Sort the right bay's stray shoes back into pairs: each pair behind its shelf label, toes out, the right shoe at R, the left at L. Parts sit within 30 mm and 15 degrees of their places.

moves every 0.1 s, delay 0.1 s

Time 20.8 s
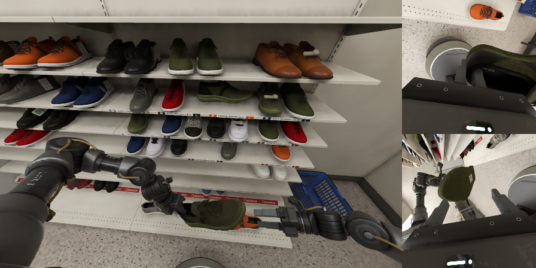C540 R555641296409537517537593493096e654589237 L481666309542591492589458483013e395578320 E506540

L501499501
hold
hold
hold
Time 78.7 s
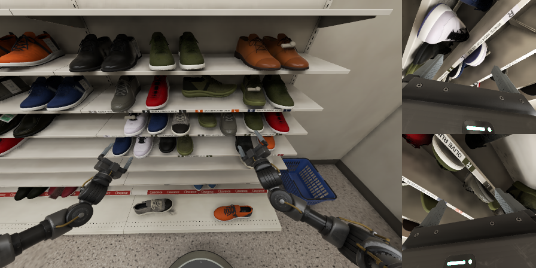C542 R564616375486497599437578494110e622621265 L400632366511495599439421503110e363607250 E500542

R527500500496503534500e510497490 L508531500496497465500
R526500500496503535500e508498490 L508532500496497465500
R526500501496503535500 L508531499496497465500
R526501501496503534500 L508530499496497466500
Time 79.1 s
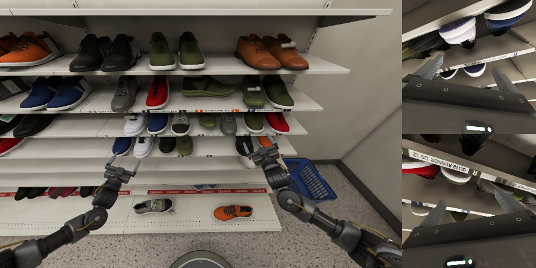C542 R573616375491497600410544493110e625620262 L402644366506496600411455503110e370615249 E500542

R524500501496503531500 L508529500496497468500
R519500500497502525500 L507523500497498474500
R512500500498501517500 L504515500498499482500
R506500500499501509500 L501507500
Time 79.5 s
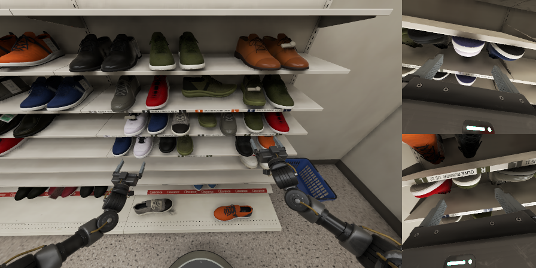C542 R582616375495499600400502495110e628619258 L405655365501499600400497501110e381625247 E500542

L500503500499500497500
R500500500500500500500
hold
hold
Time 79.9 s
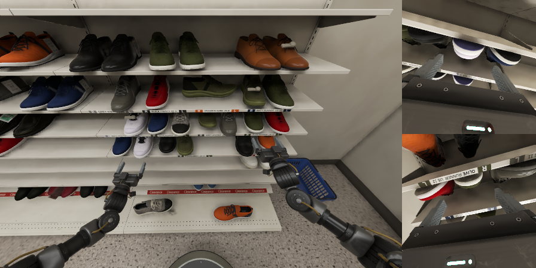C542 R583616375495500600400500495110e628619258 L406655366501500600400500501110e381625247 E500542

hold
hold
R499500500 L500501500
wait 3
R500500512 L501500509
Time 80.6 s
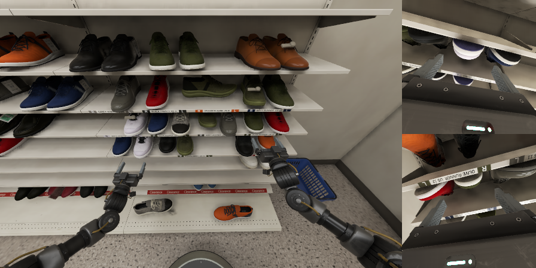C542 R583616375495500600400500495110e628619258 L406656365501500600400500501110e381625247 E500542

R499500525 L502500519
R498501538500501500500e487499529 L502500530
R498501544 L502501534
R498500543 L501500534
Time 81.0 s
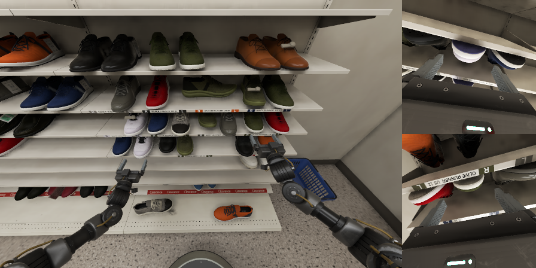C542 R583617384496499600400500496110e625619265 L406656372501500600400500501110e384626253 E500542

R499500537 L501500530
R500499530 L500499525e508497523
R500500524499500500460 L501499519500500500460
R500500514499500500460 L500499511500500501460
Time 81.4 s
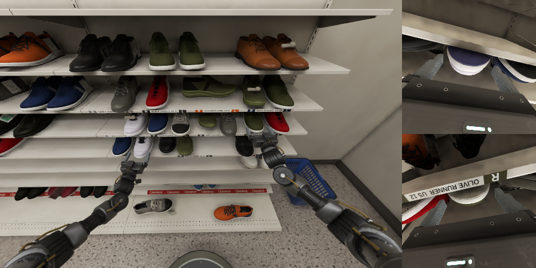C542 R582617400496499600400500496110e618618277 L407656385501500600400500501110e389626263 E500542

R500499505500500500460 L500500504499500500460
L500500500499500500460
R500499499500500500460 L500500499500500500490
R500499499500500500490 L500500499500500500490
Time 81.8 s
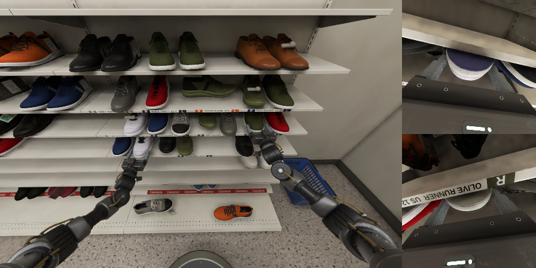C542 R582617404496500600400500496097e616617279 L407656388501500600400500501096e390626266 E500542

R500499498500500500490 L500500498500500500490
R500499489500500500490 L500500493
R501500478 L500500485
R501500467 L499500477
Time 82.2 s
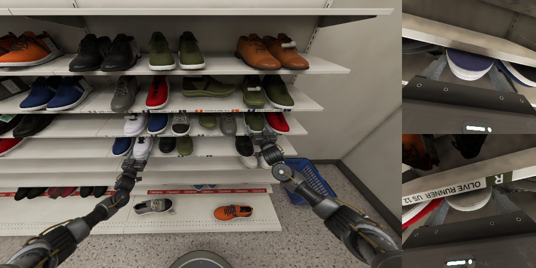C542 R582617401496500600400500496097e617617278 L407656386501500600400500501096e390626265 E500542

R501499462 L499500472
R501499467e514500477 L499500476
R501499476500500500513e511499484 L499500483500500500514
R500500487e506499491 L499500492
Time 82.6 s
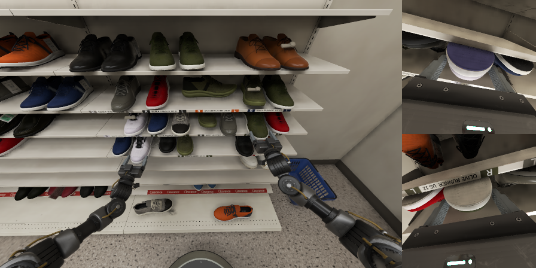C542 R583617388496500600400500496097e623619268 L406656377501500600400500501096e386626257 E500542

L500500497
hold
R500500500501500498500 L500500499500500501500
R500500497501500491500 L500499497500500508500
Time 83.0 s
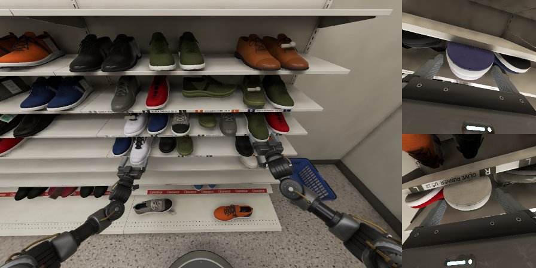C542 R582617385496500600400500496110e624619266 L406656376501500600400499501110e385626255 E500542

R501500493501500482500 L500499493501500518500
R501499490502499471500 L500500491501500530500
R500500490504498461500 L500500490502500539500
R500499494506496456500 L500499494503499544500
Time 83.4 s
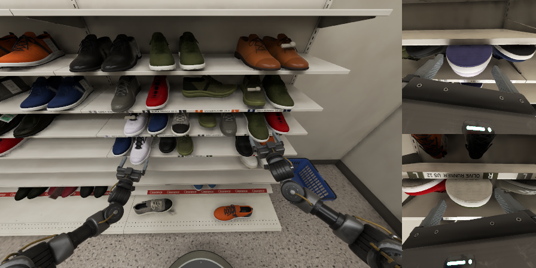C542 R583617383495499600405531496110e626617265 L406656373501500600405469501110e383625255 E500542

R500500499507495455500e516484504 L500499499503498546500e497495510
R500499501508494455500 L500500501503498546500
R500500502509493455500 L500500501504499546500
R500500502508494459500 L500500502504499541500
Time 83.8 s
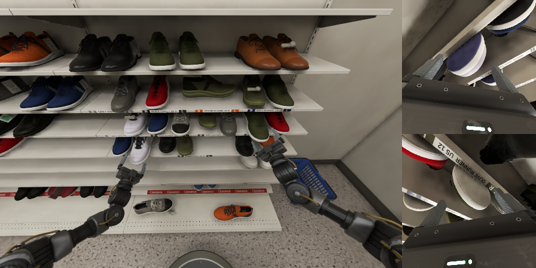C542 R582617382484494598450587497110e633610266 L406656372501496600450413497110e381623258 E500542

R500500504507495464486 L500499505504498536486
R499501512507497473500 L501500512504498528500
R499501521507499481475 L501500521504498521475
R499502524506500487500 L500500524504499514500
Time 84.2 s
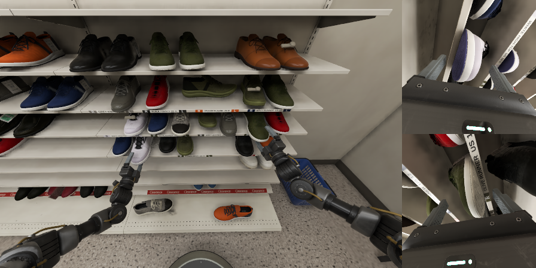C541 R582617385476492597487599505094e635606269 L406655376502491600488401491091e383623262 E500542

R500501521505500491460 L500500522504499509460
R499501512503500496460 L500500512503499505460
R500499504501500499460 L501500504501500502460
R500500500500500500460 L500499500500500500460
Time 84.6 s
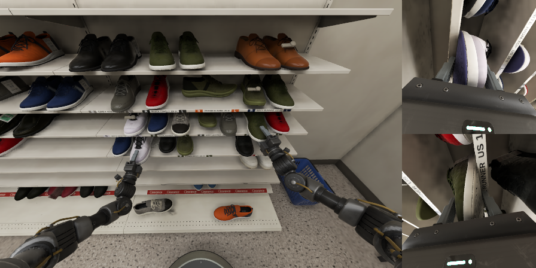C542 R582617392475489596497599511055e631608274 L407656382502487599500401487060e390625269 E500542

R500500499500500500490 L500500500500500500490
R500500499500500500490 L500499500500500500490
R500500499500500500490 L500499500500500500490
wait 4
R500498488 L500499489
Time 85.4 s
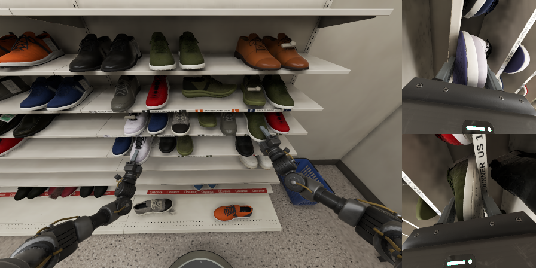C542 R582617392476489596497599511054e631608274 L407656382502487599500401487060e391625269 E500542

R501496475 L499499476
R502496457e520493474 L499500458e478496474
R502496445e523491467 L499499447e475494468
R502498439e521491463 L499500440
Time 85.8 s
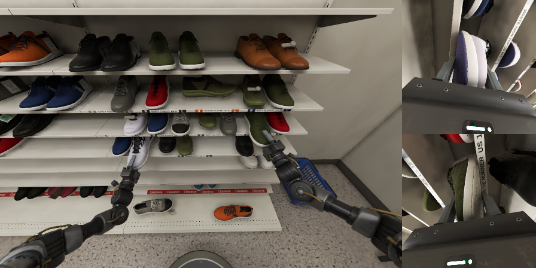C542 R583616380476490597498599510054e636606268 L406656371501487599500401487060e386624263 E500542

R502498438e519491462 L499500439
R502498437e517490463 L499499439
R501498437e515489464 L499500439e484494460
R501497437 L498500439e489496451
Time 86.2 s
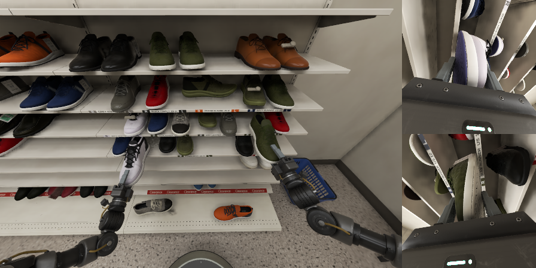C542 R584616354476490596498599510054e644602252 L406656346501487599500401487060e377622248 E500542

R502496437 L498500440e494497446
R502495440 L499499448e496496453
R500497445 L498497459e498495463
R493502456 L492489475502500500500e496492474
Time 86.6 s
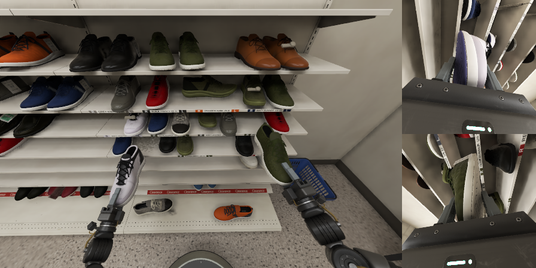C542 R584616327476490596498600510054e650595236 L405656321502489599500401489060e373619224 E500542

R485506470 L485481488504500500500e490488485
R470513484 L475468497505499500500
R457520494 L467459499505499500500e476474494
R448524498501501500500 L462453500506498500500e475468493
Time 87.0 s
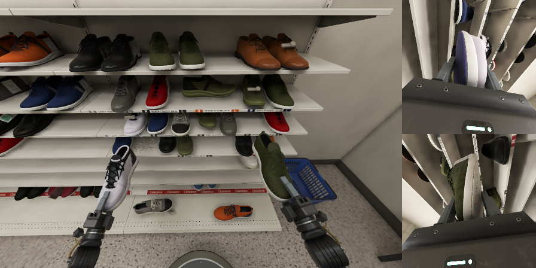C542 R576620318476490596498599510054e647601231 L398647318501486599500401486060e368614220 E500542

R445526498 L461453499506499500500e477467492
R443526498 L461452499506499500500e479466493
R443527499 L464455499506499500500e481468494
R443527499 L472464499e488477495
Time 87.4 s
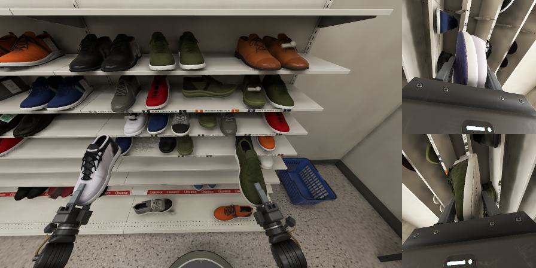C542 R553631318477490597498599510054e628622230 L382628318499481598500402481060e358599217 E500542

R444527499501500500500 L481476499504499500500
R444526498 L491487499
R444526498 L497494500
R445526498500500500500e444519502
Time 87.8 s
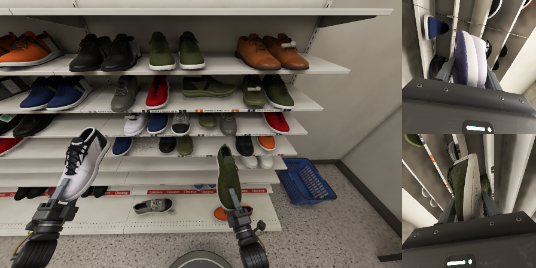C542 R530642317477489597498599511054e605637229 L375620317498479598500402479060e353590216 E500542

R449525499e447515503 L500498500503500500500
R460519499e457509502
R473513499500500500500e471505501 L501498499503500500500
R487505499
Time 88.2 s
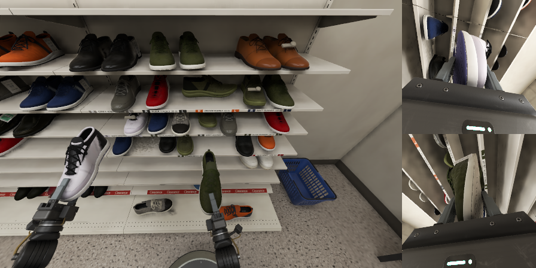C542 R511651317478489597498599510054e584643229 L375620317498478597500402478060e354591216 E500542

hold
R500499500
L500498500
hold
R500498502502500500500 L500497506503499501500
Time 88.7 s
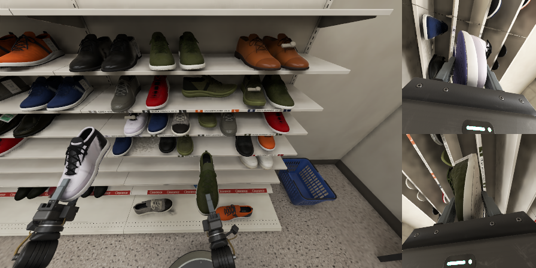C542 R509653317477490597498600510054e580644229 L375620317498477597500403477060e354591216 E500542

R500498506 L501497517
R500499512502500501500 L501497526503498500500
R500500517502500501500 L501497530
R500500520 L501498527
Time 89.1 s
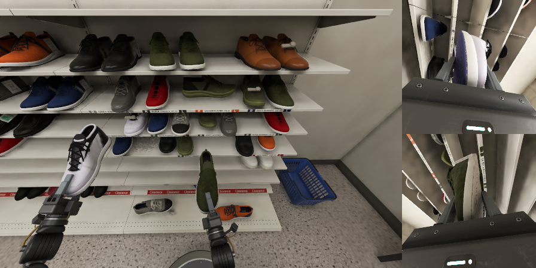C542 R509653320477489597497599511054e579644232 L375620325496476597501403476059e356596219 E500542

R500499522502500500500 L500498523
R499499523 L501499518502499500500
R500500522 L501500515
R500500522 L501501514501500500500
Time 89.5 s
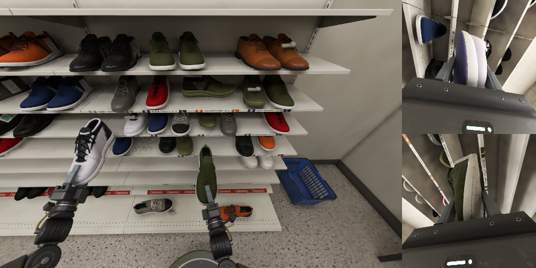C542 R508653329477487597497599512054e578644239 L375620334495476597501403476059e357600224 E500542

R500500522 L500501514
R500501524 L500499516501500500500
R500503525 L500497519500500500500
R500503527 L500494521499500500500
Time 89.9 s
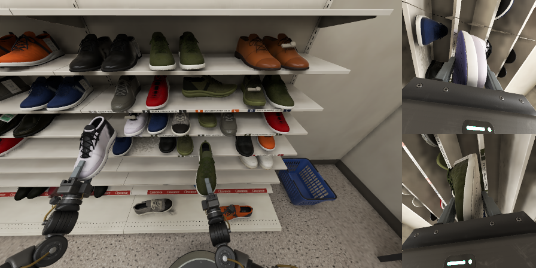C542 R508654339477487597497599512054e575644245 L375621341495477597501403477059e358602228 E500542

R501503528 L500493522499500500500
R500503529 L500494522499500500500
R500503529 L500495520499500500500
R500502529 L500496519499500500500
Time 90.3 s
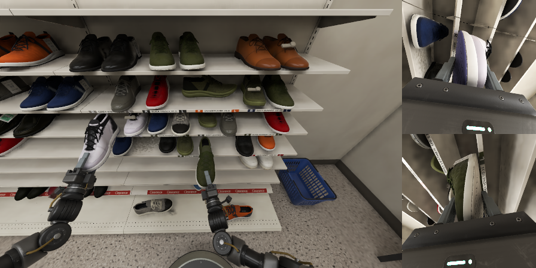C542 R508655350477487597497599512054e573643251 L375619349496481598501402481059e358602232 E500542

R500500530 L500497518499500501500
R500499531e492494525 L500498518
R500499531 L500498518499500500500
R500499531 L500498522
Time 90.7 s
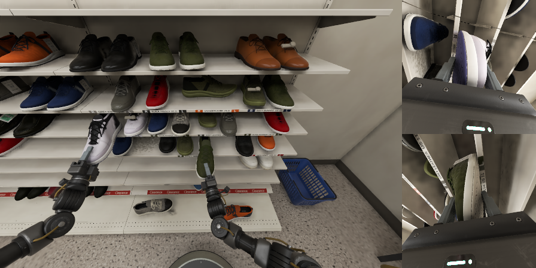C542 R507656364477487597497599512054e568640263 L375618358496482598501402482059e359604238 E500542

R500499530 L500497527
R500499527 L500497533499500501500
R499499524 L499496540
R500500520 L499497540
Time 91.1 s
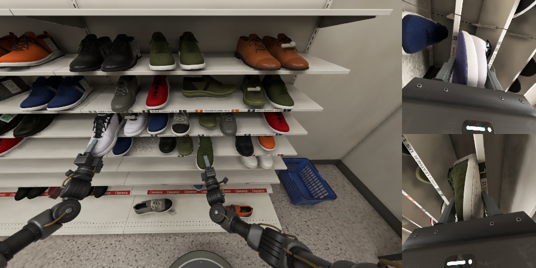C542 R507656376477487597497599512054e563637271 L374617370496485599501401485059e362606247 E500542

R500499518 L500497537500499500500
R501499514 L500497531e510502527
R501499511 L500498526e509501523
R500500506500500500540 L500498518500500501540e507502516
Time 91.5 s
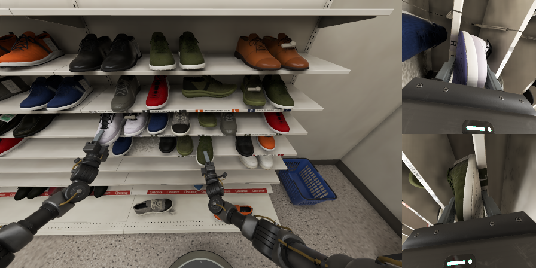C542 R507656382477487597497599512054e560636274 L374617384496486599501401486059e365608256 E500542

R500500503500500500540 L500499509500500500540
R500500500500500500540 L500499502501500500540
R500500500501500500540 L501503500500500500533
R500501501500500500536
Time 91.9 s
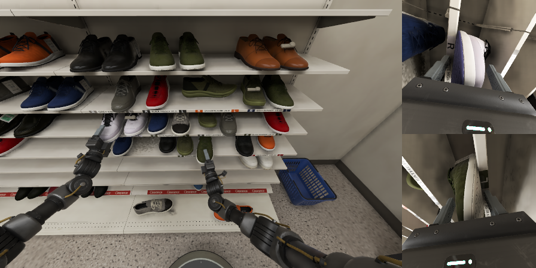C541 R507656384477488597497599512081e559635276 L374616389496486599501401486099e367608261 E500542

R500500500
hold
hold
R500500506499500500500 L500500506499500500500
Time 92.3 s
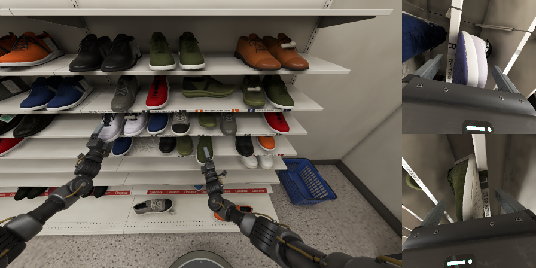C542 R507656384477488597497599512110e559635276 L374616389496486599501401486110e367608260 E500542

R500499516497499500500 L500500516497500500500
R500498527496499499500 L500500525495500500500
R500499533494499498500 L500500531493500500500
R500499534494499498500 L499499532492500500500
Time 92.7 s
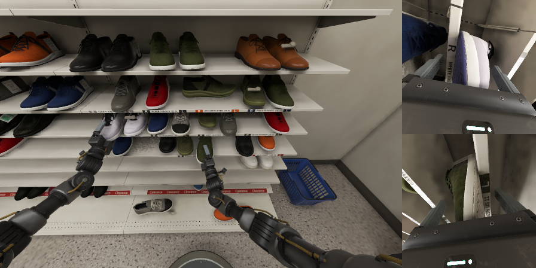C542 R507656392477492597498600508110e557631282 L374617396496491600501400491110e369607268 E500542

R500499530494499499500 L499499528493500500500
R501500514496499499500 L500499512495500500500
R504499492 L502499491
R509500469 L502500468
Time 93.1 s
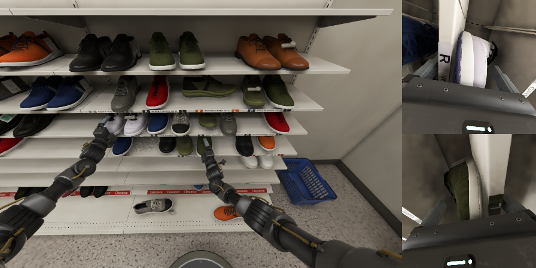C542 R507656401475498597499600502110e556627287 L374616404496499600501400499110e371605273 E500542

R513499452 L502499450
R514499443 L502499441
R515500441 L502499438
R513499448500500502500 L502501443501500499500e478482458
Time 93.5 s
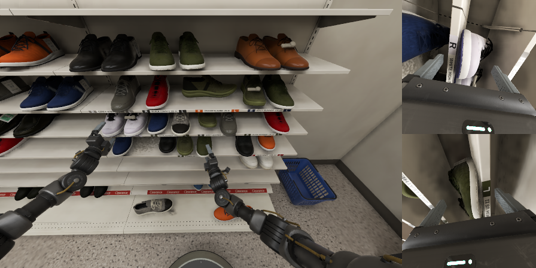C542 R511656384475499597500600501110e570636275 L375616387496500600501400500110e362603258 E500542

R511497459500500504500 L502502452501500497500
R507491475499500510500e515504482 L501508468501500491500
R504484489497501518500e508502490 L500516484501500482500
R502477498495501526500 L498522495502500474500
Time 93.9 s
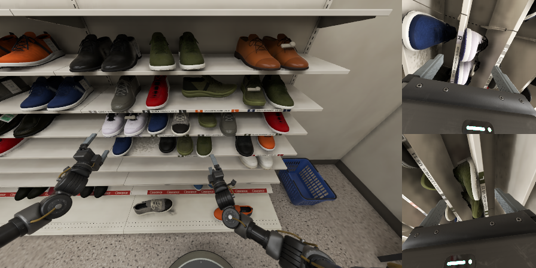C541 R516654367475499597494600500110e580640262 L375618367496500600495400500110e355597244 E500542

R501473500493501531500 L498527499502499469500
R502470500493501533500 L498530499501500466500
R502469500493501534500 L499531499501500465500
R502470500493501534500 L498530500502500465500
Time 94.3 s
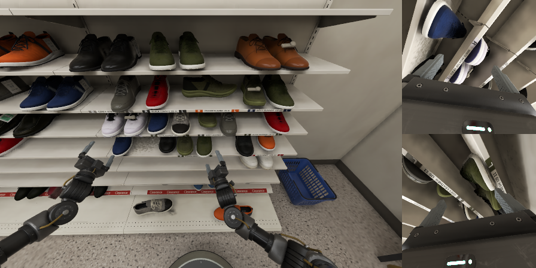C542 R517643366477498597454588491110e580641259 L375628366495499600455411497110e360605241 E500542

R502469500492501534500 L498531500502499465500
R502470500492501534500 L498531500501500465500
R502470500493501534500 L498530499501500465500
R501470500493501534500e488501499 L498530499501500465500
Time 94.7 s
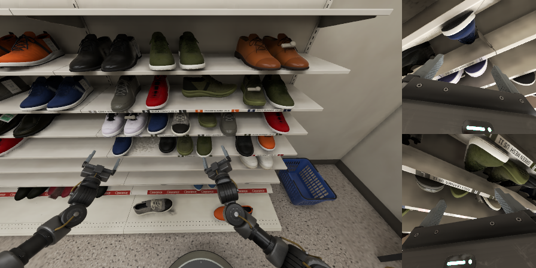C542 R518630366480499598415550483110e576642256 L374642366495499600414449495110e370617240 E500542

R501471500493501533500e487501501 L499530500501500466500
R502475501494502528500e488500501 L499525500501500471500
R501482500496501520500e489500500 L499518500501499479500
R501489500498501512500 L499510500500499487500
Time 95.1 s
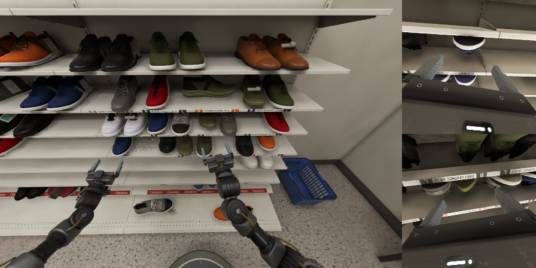C542 R518620366482500598402511482110e572642256 L373653366495500600401488495110e376622241 E500542

R501496499499500505500 L500504500
L500501500500500499500
R500500500
hold
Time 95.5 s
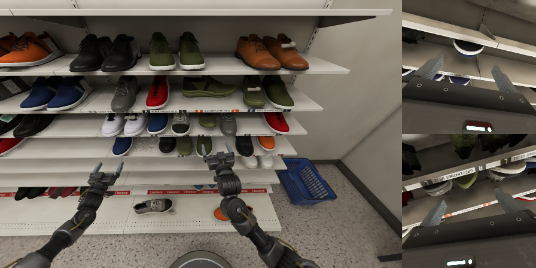C542 R518617366482500598402500482110e570642256 L373656366494500600400500494110e379624241 E500542

R500500502 L500500501
R499500512 L500500507
R498500526 L500500515
R497500543 L500500525
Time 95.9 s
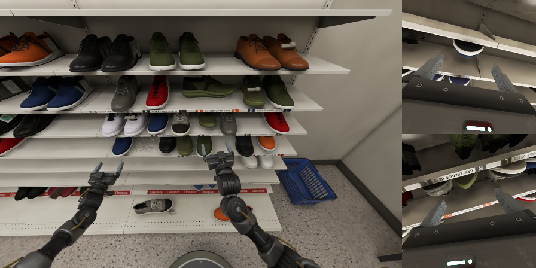C541 R518617368482500598402500482110e570642257 L373656367494500600400500494110e379624242 E500542

R496500554 L499500531
R495500558 L499500531
R494500555 L499500529
R495500546 L499500526
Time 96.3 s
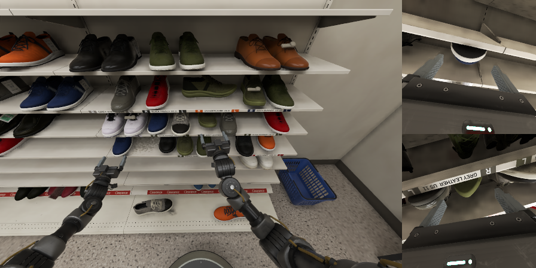C542 R516617391482500598402500482110e565635277 L373656379494500600400499494110e384625256 E500542

R494499539 L499499525
R496500532 L499500521
R496500525500499500460 L499499516500500500460
R498500514500499500460 L500500508500500500460
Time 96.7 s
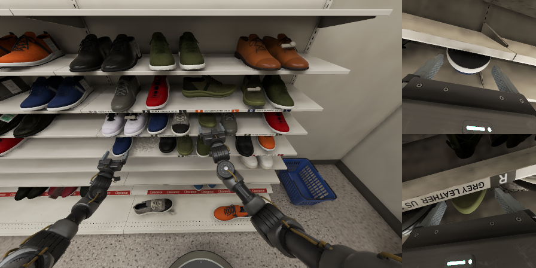C542 R514617405482500598402500482110e561630286 L372656388494500600400499494110e387624264 E500542

R499499505500500500460 L500499502500500500460
R500500500499500500460e503499503 L500500499499500500460
R500500500500500500490 L499499500500500500490
R500500500500500500490 L500499500500500500490
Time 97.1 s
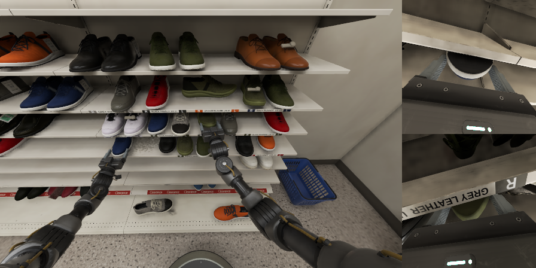C542 R513617409482500598402500482088e561627289 L372656390494500600400500494095e387624266 E500542

R500500498500500500490 L500499499500500500490
R502500491 L500500495
R504500481 L500500488
R506500470 L501499480
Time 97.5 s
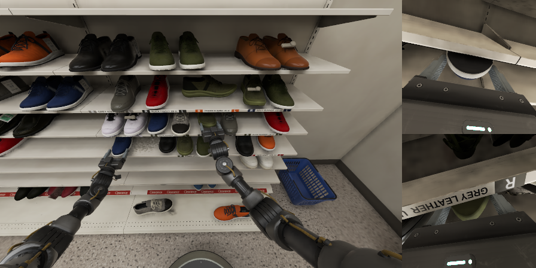C542 R513617408482500598402500482088e561628288 L372656390494500600400500494095e387624265 E500542

R506500463 L502499476e489501475
R507500461 L502499475e489500475
R507500462 L502499476e490499477
R505500469 L502499481
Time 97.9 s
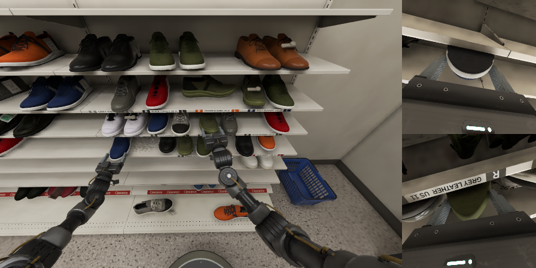C542 R516617394482500598402500482088e566634278 L373656381494501600400500494095e383625256 E500542

R504500478500499500522 L501499487500500500515
R502500489 L500500494
L500500498
hold
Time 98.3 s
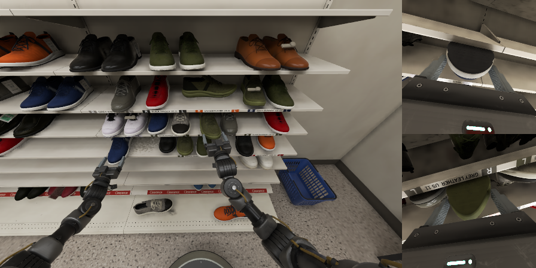C542 R518617384481500598402500481108e569638270 L373656375494500600400500494102e381625250 E500542

hold
hold
R501499499501501499500 L500500499500500501500
R501500497502500492500 L501500496500500508500
R501500493503500483500 L501500493499500518500
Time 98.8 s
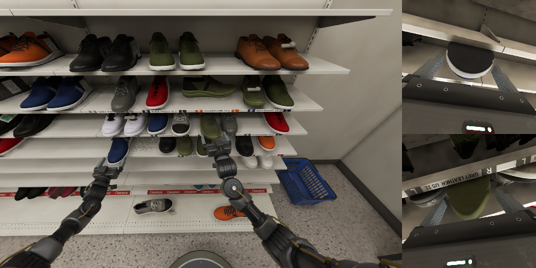C542 R518617384482500598402501482110e569638270 L373656375494500600400499494110e381625250 E500542

R502500491505500471500 L500500491499501530500
R502499490507500462500 L500499491500501539500
R501500494509500456500 L500499494501502544500
R500500499509501455500e515493513 L500499498502503546500
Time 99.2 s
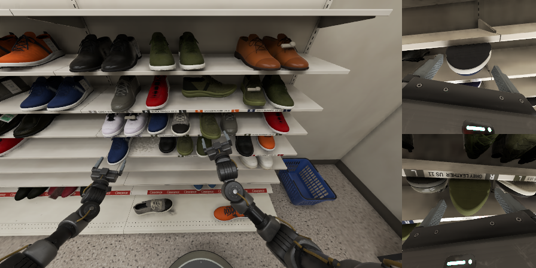C542 R518617381482500598412545484110e575637271 L373656371495499600411454495110e377622249 E500542

R500500501509501455500 L500499501503504546500
R500500501509501455500 L500500501503505545500
R500500502508501459500 L500499502502504541500
R499499505508500464486 L500500504502503537485
